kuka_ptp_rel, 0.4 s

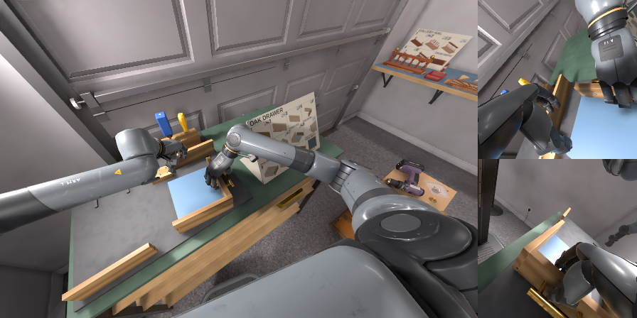R joints 36 46 -42 106 88 -76 -55, 486 -76 81, 0 1 -100, -26 97 1, 30, tips 17 24 124, 26 70 125, 6 70 125, -15 70 121. L joints 66 61 -77 120 44 -56 54, 566 63 169, 5 7 -100, -86 51 -1, 60, tips 17 -9 123, 27 -85 124, 6 -85 125, -16 -85 121. Torso joints 721. Base. Camera 124 -26 633, 62 -22 -75, -33 -94 0

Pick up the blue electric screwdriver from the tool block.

R: PTP_REL {A1 1.54, A2 1.20, A3 2.07, A4 2.29, A5 1.97, A6 -2.18, A7 2.57}
R: GRIP(30.4)
L: GRIP(59.2)
